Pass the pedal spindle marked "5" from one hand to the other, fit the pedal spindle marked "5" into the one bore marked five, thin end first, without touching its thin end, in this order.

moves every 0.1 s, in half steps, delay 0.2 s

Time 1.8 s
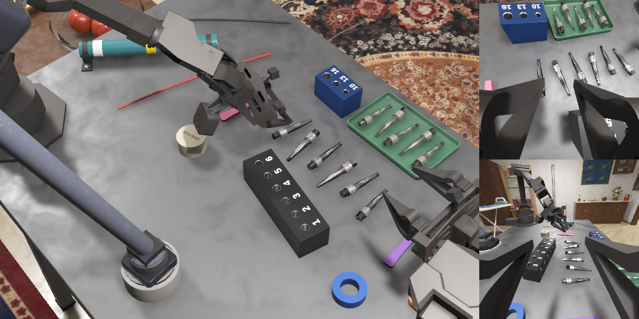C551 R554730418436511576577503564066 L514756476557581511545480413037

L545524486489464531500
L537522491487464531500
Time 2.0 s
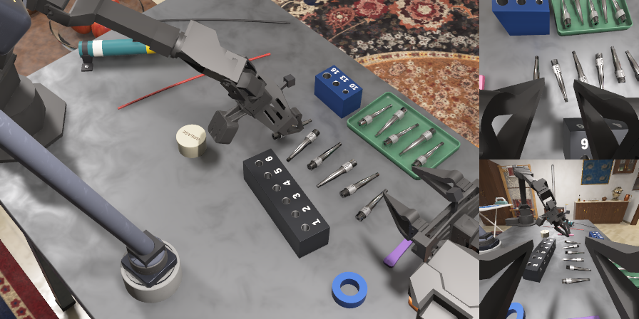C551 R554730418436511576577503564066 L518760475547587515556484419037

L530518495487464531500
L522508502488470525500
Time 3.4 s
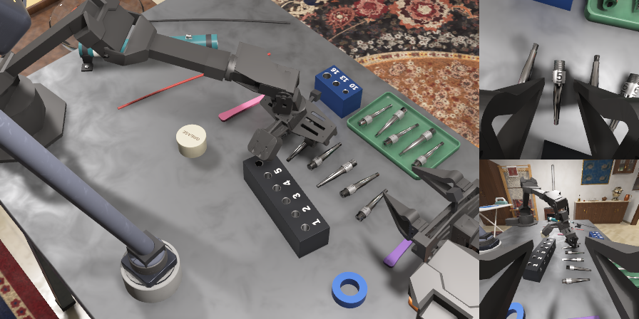C551 R554730418436511576577503564066 L524774477520596518581495441037

hold
L507486505500498496463
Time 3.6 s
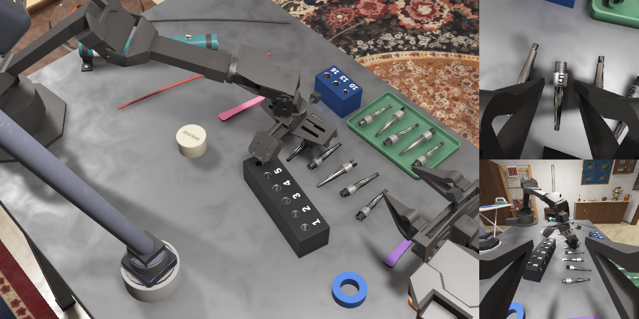C551 R554730418436511576577503564066 L524775478520596519581495441037

hold
hold
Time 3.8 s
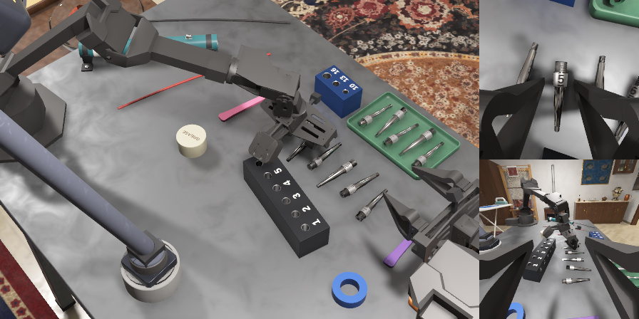C551 R554730418436511576577503564066 L524776478520596519581495441037

L507486507
hold
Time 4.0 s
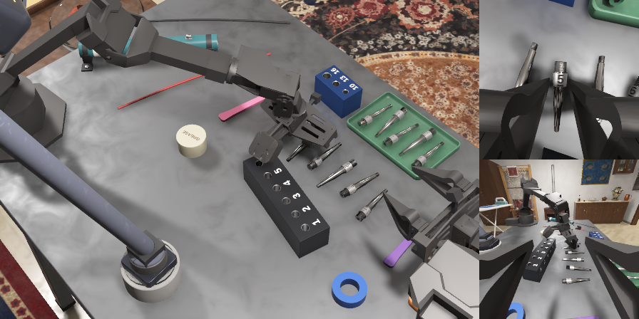C551 R554730418436511576577503564066 L524776478520596519581495441020

hold
hold
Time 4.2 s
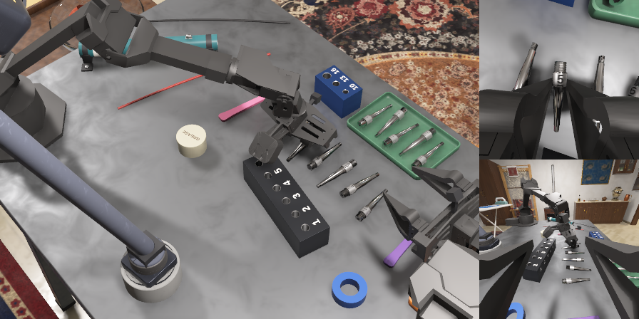C551 R554730418436511576577503564066 L524776478520596519581495441016

hold
R499492534493494507471 L509462505503502490500
R494494567481486516500 L510438503507506483500
R487494598472482521500 L512414497512514473500
R484496608468482523500 L517388490517520462500
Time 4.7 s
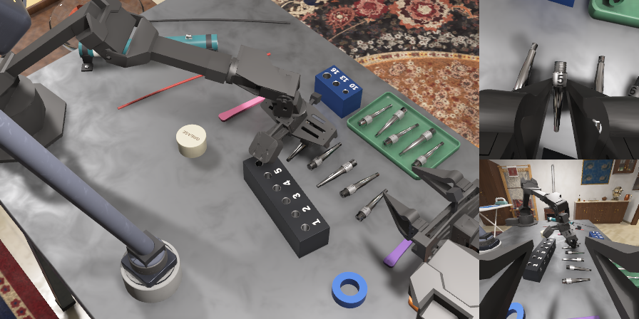C551 R554730418436511576577504564064 L524776478520596519581495441016

R484496608466486523500 L522368474518528454500
R484496606466490523500 L523362462520532452500
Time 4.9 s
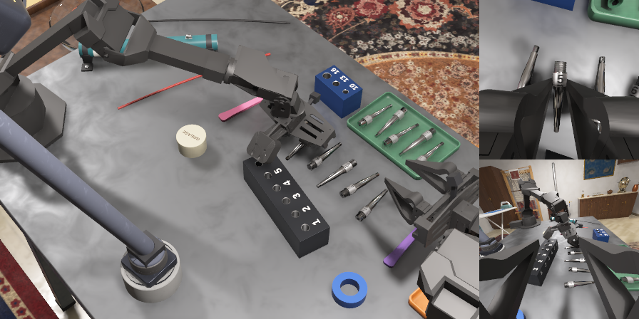C551 R553730425432513572573515566046 L524775479523595521579495439016

R481494598466494523500 L522362454520536454500
R480492590466496523500 L524362452518536454500
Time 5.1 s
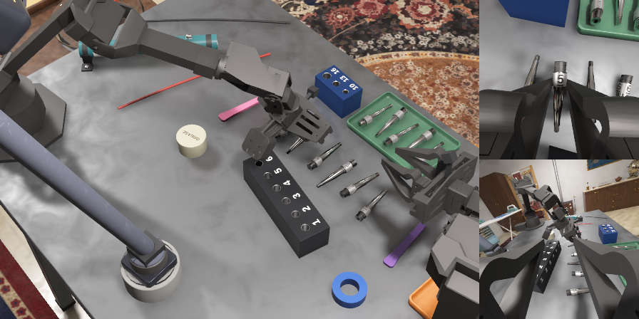C551 R551731433428516568569527567037 L525769478533591525575491434016

R477492580464500523500 L525362449516536454500
R479492572464502523500 L525360445514536453500
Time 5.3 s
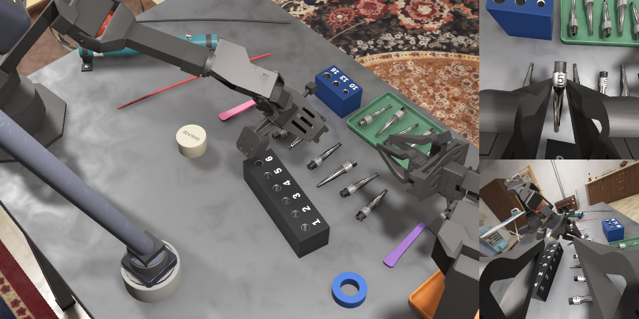C551 R550731441426518564565540565037 L526762475544586526567488427016

R476492562464504523500 L527362439514538453500
R475492555464506523500 L524366438512536455500
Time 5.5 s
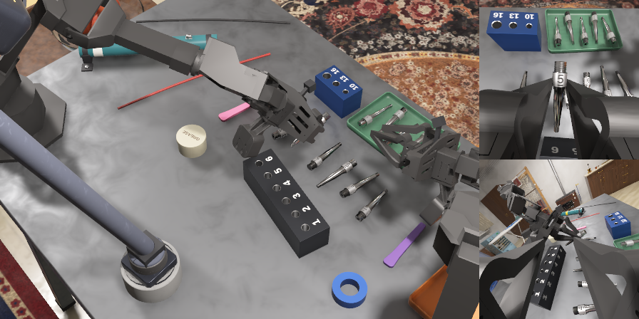C551 R548732447424519562562551560037 L528755471554580526558486420016

R474494547464506521500 L518388450509528465500
R475492538468508521500 L509412469
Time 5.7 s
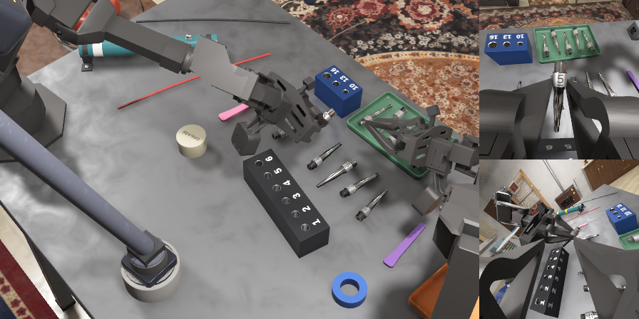C551 R547732452423521561558562552037 L530748468565573523549484414016

R480490528477506514500
hold
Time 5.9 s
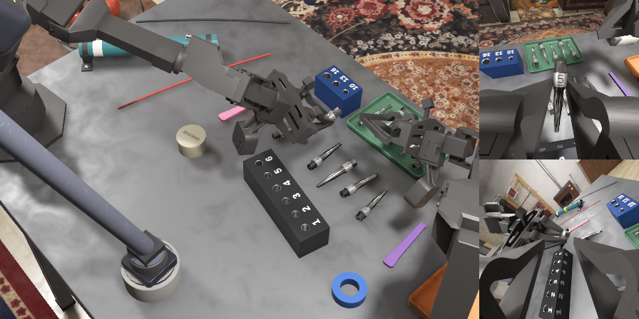C551 R545733455423523560555572543037 L531742463572566519539484409016

R495486512
hold
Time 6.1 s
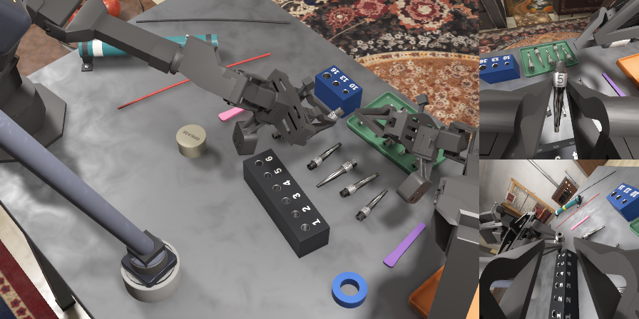C551 R543734457423524559552578535037 L532741461574564518537484408016

R497486508
R485494509504500502500
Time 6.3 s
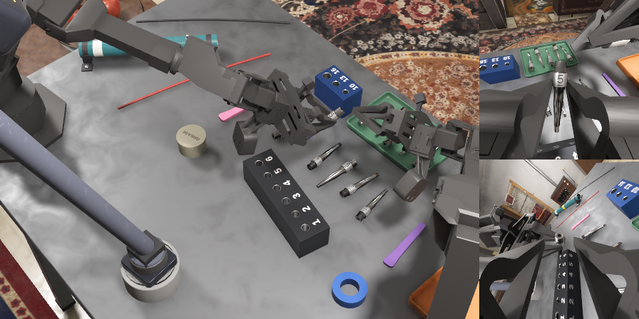C551 R542734458423525559551580533037 L532741461574564518537484408016

R471502513502502504500
R462500522505502506500
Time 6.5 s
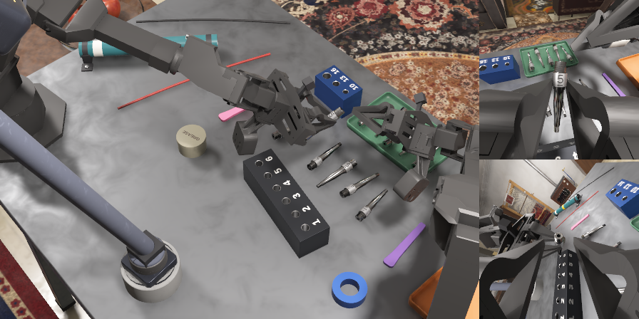C551 R543734458423525559551580532037 L532741461574564518537484408016

R458496528507502505500
R465494529
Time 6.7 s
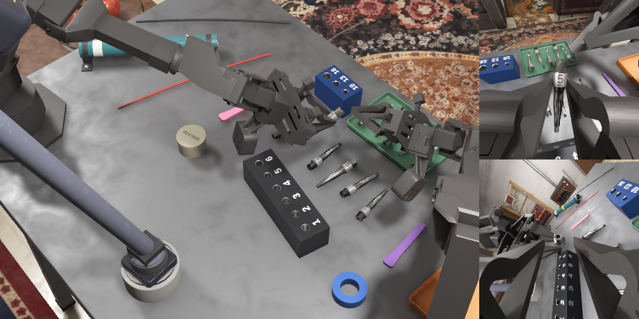C551 R542734459424525560551580532037 L532741461574564518537484408016

R474490524506500501500
R484486520
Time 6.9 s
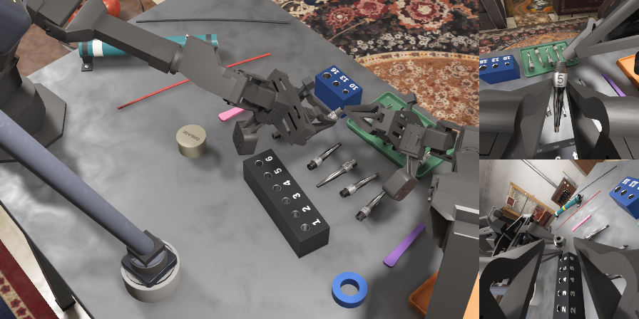C551 R538736460423523560550581532037 L532741461574564518537484408016

hold
hold
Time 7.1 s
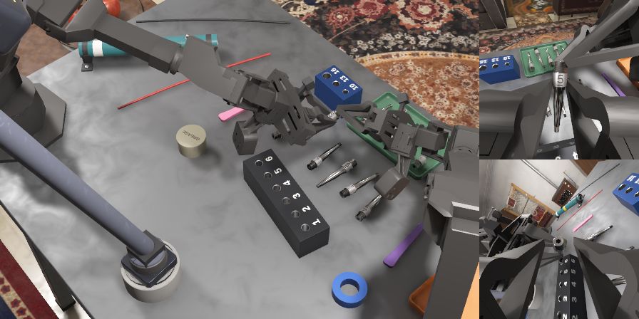C551 R536737462423523560549581532037 L532741461574564518537484408016

R497482508506500499463
hold
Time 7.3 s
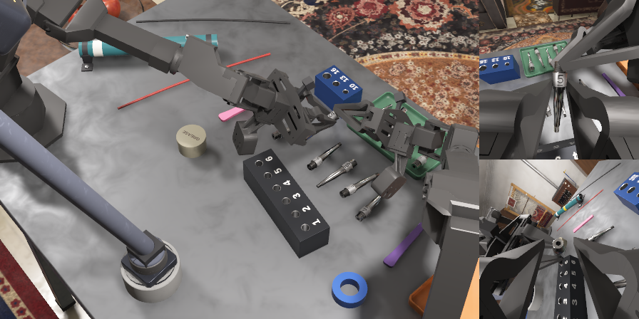C551 R535737463423523560549581532037 L532741461574564518537484408016

hold
R497480508
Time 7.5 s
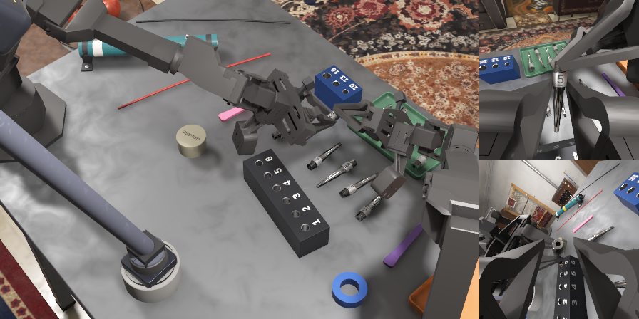C551 R535737463423523560549581532036 L532741461574564518536484408016

hold
hold
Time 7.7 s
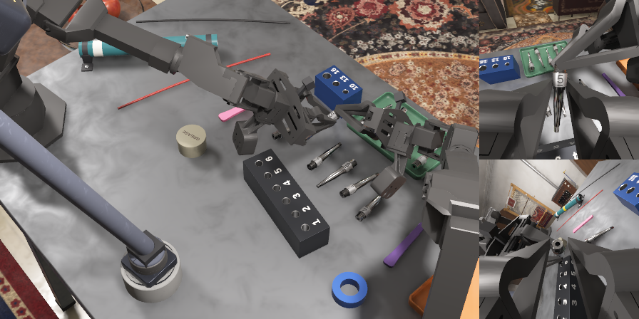C551 R535737463423523560549581532018 L532741461574564518536484408016

hold
hold
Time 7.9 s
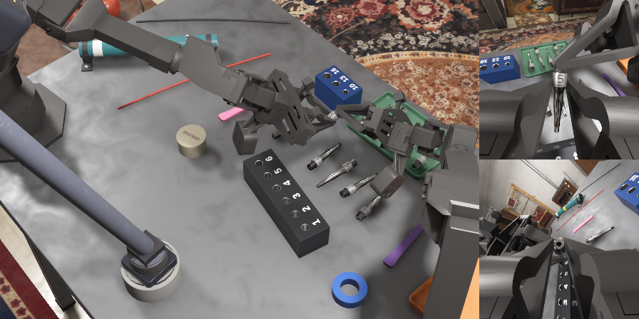C551 R535737463423523560549581532013 L532741462574564518537484408016

L502446496497502488526
hold
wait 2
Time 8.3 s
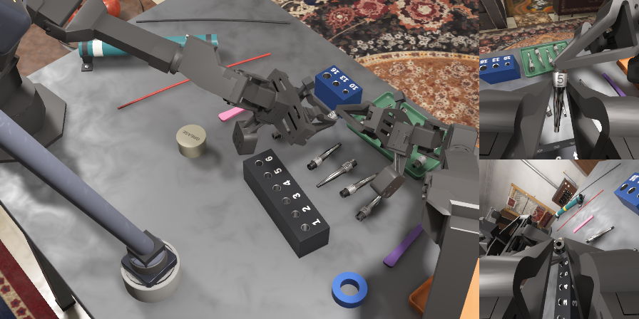C551 R535737463423523560549581532013 L532741462574564518536484408018

hold
hold
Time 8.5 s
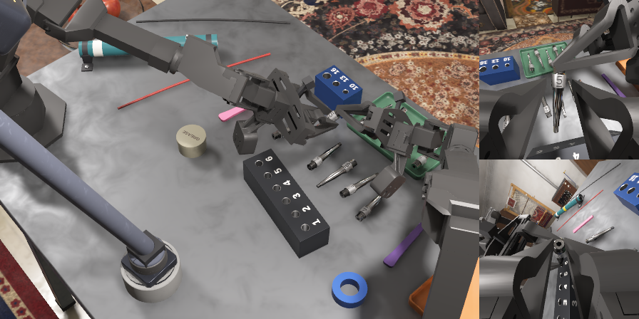C551 R535737463423523560549581532013 L532740462575564518536484408036

L486442497
L460428500
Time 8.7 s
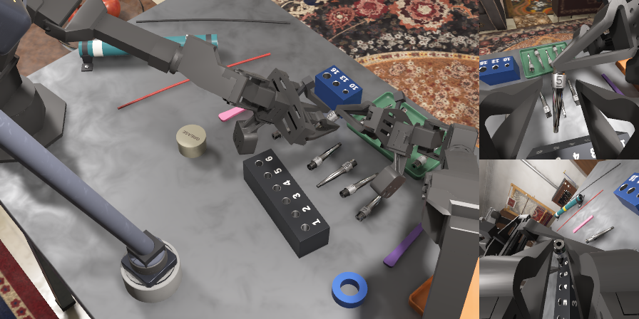C551 R535737463423523560549581532013 L532740462575564518536484408042

R486480501507496493500 L428414505
R465476491513490485500 L403410513
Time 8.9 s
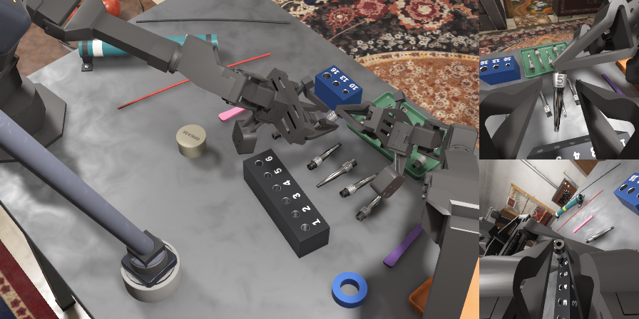C551 R535737463423523560549581532013 L531740462575564518536484408042

R440472479518482474500 L386416527
R423464469523478468500 L379430541
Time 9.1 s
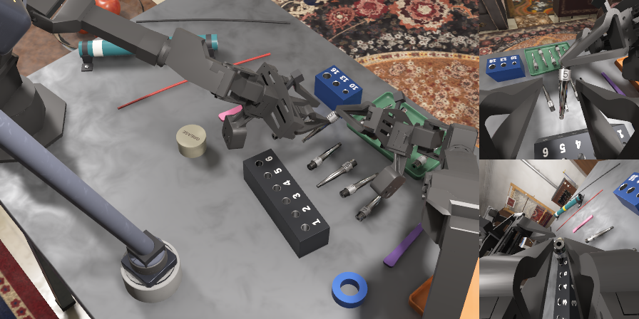C551 R535737463424524560550580532013 L525736463575564518536483408042

R418460465525476464500 L378442553
R422464465527476461500 L377454561
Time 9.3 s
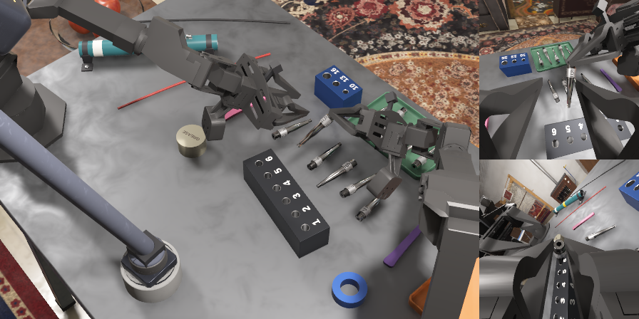C551 R530738461423528557554576537013 L516732465575563518536483408042

R429466468529476461500 L380462567
R435468470529476463500 L382468575
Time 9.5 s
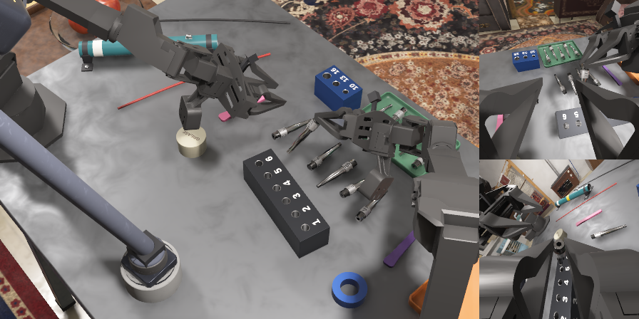C551 R524737459422532553558568544013 L507730469576563518536483408042

R439470471529476463500 L404472567
R443472473529476463500 L438476546
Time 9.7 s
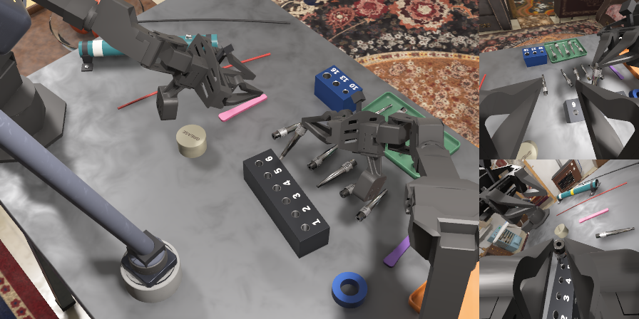C551 R519736456422538550562559552013 L497729473576563517535483408042

R449474475531478463500
R454476476533478465500
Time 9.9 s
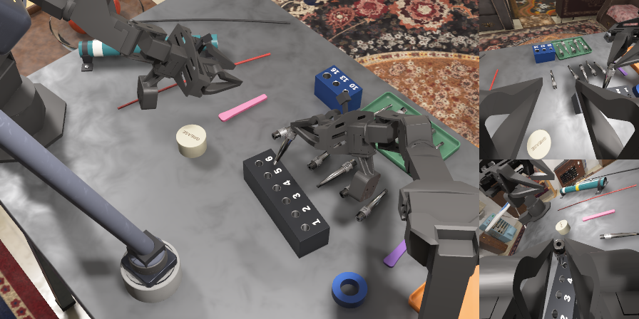C551 R514736454423543547564549559013 L489728479576563517536482408042

R460478478533478465500
R464478481531480465500 L498480504
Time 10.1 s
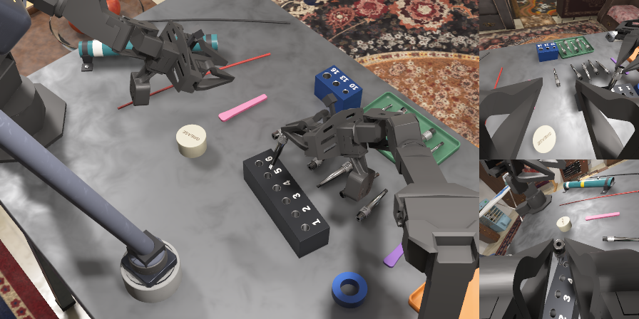C551 R510736452425547546564538566013 L487728480576563517536482408042

R470482485529482465500
R477486486527482467500
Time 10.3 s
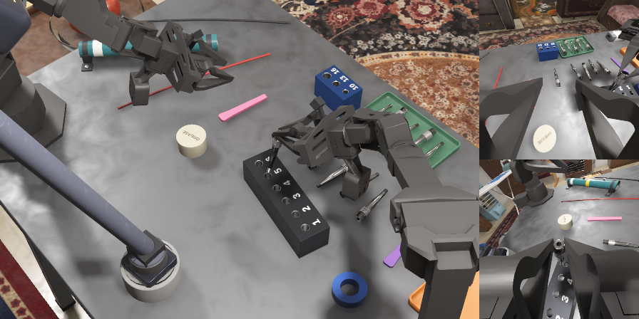C551 R508737450427551545563527573013 L487728480576563517536482408042

R483488490524486474500
hold
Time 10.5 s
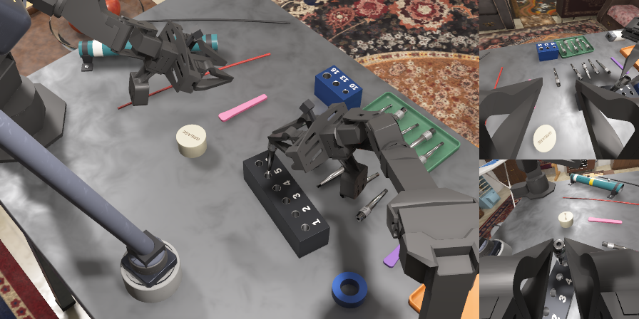C551 R505738449430556544562517577013 L487728480576563517536482408042

hold
hold
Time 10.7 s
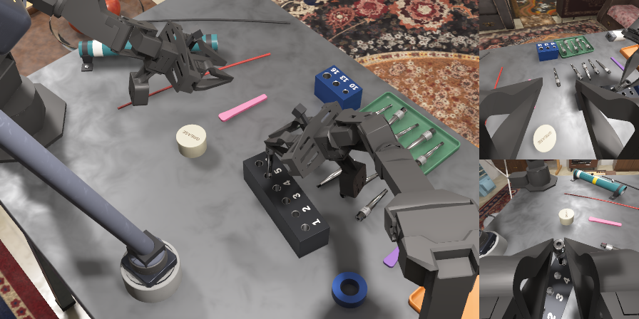C551 R504739448432559544559509580013 L487728480576563517536482408042

hold
R492482503
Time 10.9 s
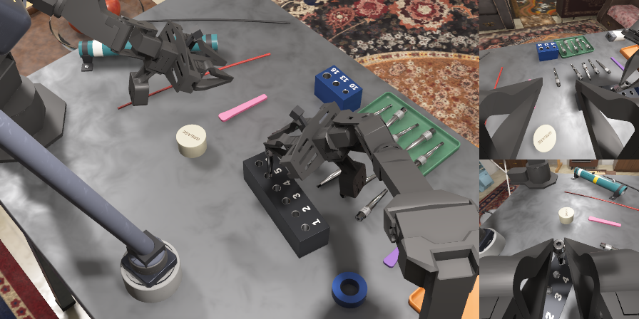C551 R504739448433559544559507580013 L487728480576563517536482408042

R490492505
R489496507508500501500
R489502507
